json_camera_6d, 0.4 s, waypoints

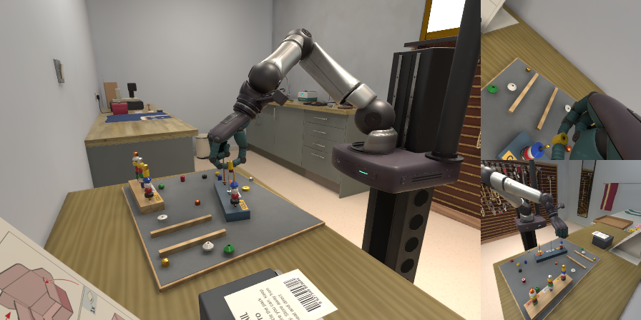R -30 22 617, 1 95 30, -88 15 -45, 5, tips 18 30 107, 19 55 109, 7 45 65, -10 42 57, -21 41 52. Base. Camera 334, -2 -96 -30
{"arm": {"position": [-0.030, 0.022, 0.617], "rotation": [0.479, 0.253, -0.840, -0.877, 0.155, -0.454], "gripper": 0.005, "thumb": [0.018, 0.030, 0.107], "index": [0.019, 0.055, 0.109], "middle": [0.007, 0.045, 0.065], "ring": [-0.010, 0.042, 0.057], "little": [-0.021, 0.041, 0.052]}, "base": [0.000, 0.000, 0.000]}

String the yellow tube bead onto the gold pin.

{"arm": {"position": [-0.024, 0.026, 0.617], "rotation": [0.480, 0.253, -0.840, -0.877, 0.155, -0.454], "gripper": 0.000, "thumb": [0.018, 0.032, 0.105], "index": [0.019, 0.049, 0.106], "middle": [0.007, 0.045, 0.065], "ring": [-0.010, 0.043, 0.057], "little": [-0.021, 0.040, 0.053]}, "base": [0.000, 0.000, 0.000]}
